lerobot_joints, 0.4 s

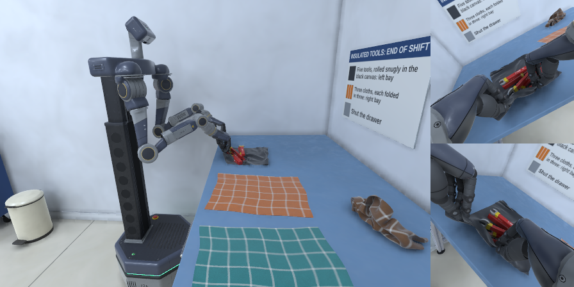R joints 27 16 -55 102 14 -65 16, 477 -10 866, 4 23 -97, 94 32 11, 0, tips 16 40 125, 23 50 126, 4 46 126, -13 47 122, -27 49 109. L joints 40 -5 -48 119 4 -67 8, 449 101 900, 17 -25 -95, -98 3 -18, 0, tips 14 -38 126, 21 -50 125, 4 -49 126, -13 -47 122, -28 -49 110. Torso joints 602. Base. Camera 587 -1226 1282, -12 95 -30, 99 12 -4
{"right_j1.pos": 27.1, "right_j2.pos": 15.7, "right_j3.pos": -55.2, "right_j4.pos": 101.7, "right_j5.pos": 13.9, "right_j6.pos": -65.3, "right_j7.pos": 16.4, "right_grip.pos": 0, "right_thumb_x.pos": 15.7, "right_thumb_y.pos": 40.3, "right_thumb_z.pos": 124.8, "right_index_x.pos": 22.9, "right_index_y.pos": 49.9, "right_index_z.pos": 125.6, "right_middle_x.pos": 4.3, "right_middle_y.pos": 46.4, "right_middle_z.pos": 125.5, "right_ring_x.pos": -12.8, "right_ring_y.pos": 47.0, "right_ring_z.pos": 122.0, "right_little_x.pos": -27.3, "right_little_y.pos": 49.0, "right_little_z.pos": 108.9, "left_j1.pos": 39.8, "left_j2.pos": -4.9, "left_j3.pos": -47.9, "left_j4.pos": 119.2, "left_j5.pos": 4.3, "left_j6.pos": -67.0, "left_j7.pos": 8.3, "left_grip.pos": 0, "left_thumb_x.pos": 13.9, "left_thumb_y.pos": -37.9, "left_thumb_z.pos": 125.7, "left_index_x.pos": 20.8, "left_index_y.pos": -49.7, "left_index_z.pos": 125.4, "left_middle_x.pos": 4.0, "left_middle_y.pos": -48.6, "left_middle_z.pos": 126.3, "left_ring_x.pos": -12.8, "left_ring_y.pos": -47.3, "left_ring_z.pos": 121.6, "left_little_x.pos": -27.7, "left_little_y.pos": -48.6, "left_little_z.pos": 109.6, "t1.pos": 602.2, "forward.pos": 0.0, "left.pos": 0.0, "turn_left.pos": 0.0}

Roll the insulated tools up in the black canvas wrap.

{"right_j1.pos": 31.2, "right_j2.pos": 3.9, "right_j3.pos": -55.3, "right_j4.pos": 107.5, "right_j5.pos": 6.1, "right_j6.pos": -59.1, "right_j7.pos": 13.5, "right_grip.pos": 0, "right_thumb_x.pos": 17.1, "right_thumb_y.pos": 59.5, "right_thumb_z.pos": 117.4, "right_index_x.pos": 20.2, "right_index_y.pos": 38.4, "right_index_z.pos": 120.9, "right_middle_x.pos": 4.7, "right_middle_y.pos": 41.5, "right_middle_z.pos": 123.0, "right_ring_x.pos": -12.8, "right_ring_y.pos": 47.0, "right_ring_z.pos": 122.0, "right_little_x.pos": -27.3, "right_little_y.pos": 49.3, "right_little_z.pos": 108.7, "left_j1.pos": 38.1, "left_j2.pos": -14.0, "left_j3.pos": -41.7, "left_j4.pos": 119.7, "left_j5.pos": 6.0, "left_j6.pos": -57.9, "left_j7.pos": -1.3, "left_grip.pos": 0, "left_thumb_x.pos": 17.3, "left_thumb_y.pos": -61.0, "left_thumb_z.pos": 117.3, "left_index_x.pos": 19.6, "left_index_y.pos": -37.6, "left_index_z.pos": 120.7, "left_middle_x.pos": 4.7, "left_middle_y.pos": -41.4, "left_middle_z.pos": 122.6, "left_ring_x.pos": -12.8, "left_ring_y.pos": -47.2, "left_ring_z.pos": 121.6, "left_little_x.pos": -27.7, "left_little_y.pos": -48.6, "left_little_z.pos": 109.6, "t1.pos": 602.2, "forward.pos": 0.1, "left.pos": 0.0, "turn_left.pos": 0.0}
